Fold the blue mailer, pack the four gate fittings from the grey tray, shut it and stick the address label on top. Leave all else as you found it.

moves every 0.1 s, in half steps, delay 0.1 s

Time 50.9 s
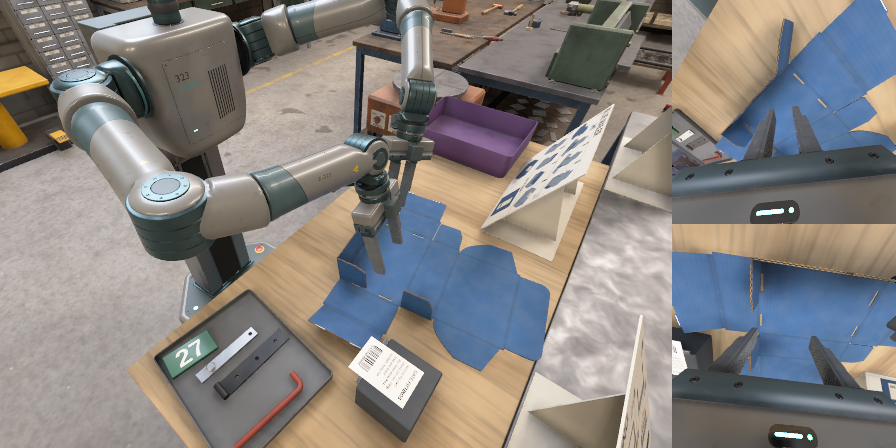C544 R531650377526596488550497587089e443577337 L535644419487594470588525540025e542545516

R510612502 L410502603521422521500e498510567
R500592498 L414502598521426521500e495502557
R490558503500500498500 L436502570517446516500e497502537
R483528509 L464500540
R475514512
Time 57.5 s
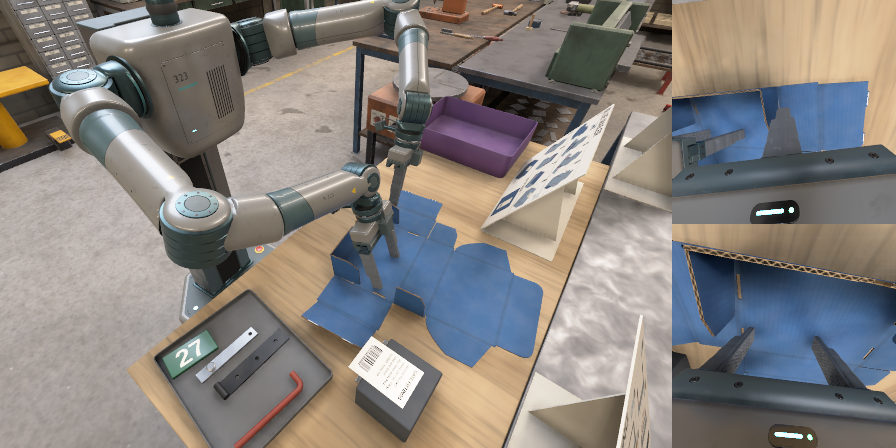C544 R531669381529594484549500587100e446589341 L539654431489597480548523584000e544558523

L571464552530502483540e491454479
L589518567526500486540
L591554567521500489540
L575588557511500494540
L557608542502500500540e513582522
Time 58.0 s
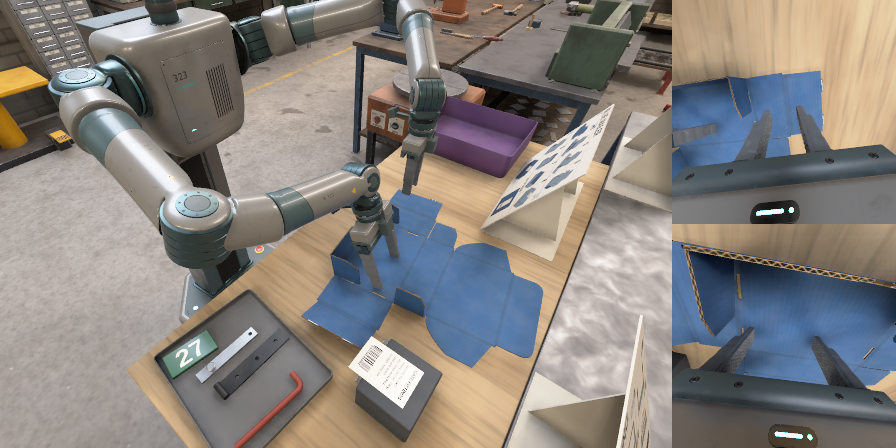C544 R531669381529594484549500587100e446589341 L553651442499600497550503587058e543549521

L537602529498500500528e513584516
L520582515
L509560505
L504548501
L502532500
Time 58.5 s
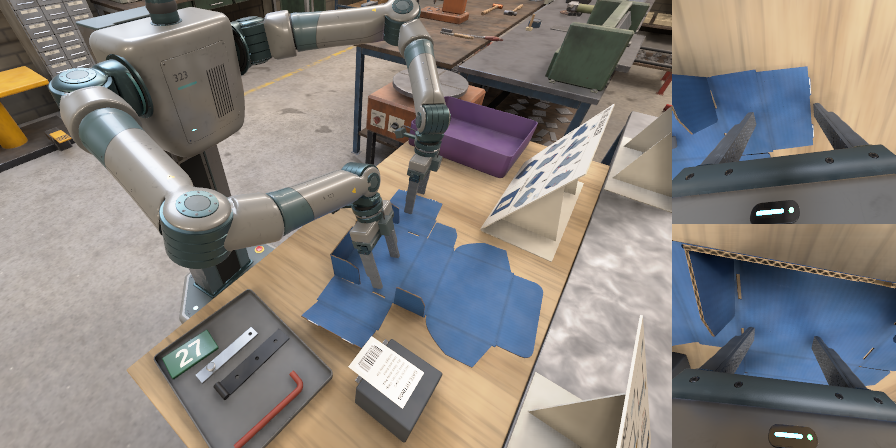C544 R531669381529594484549500587100e446589341 L559668446498600497550504586100e545563523

hold
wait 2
L499510496496502503500
L499508492494502503500
L496506486
L493506481494502503500
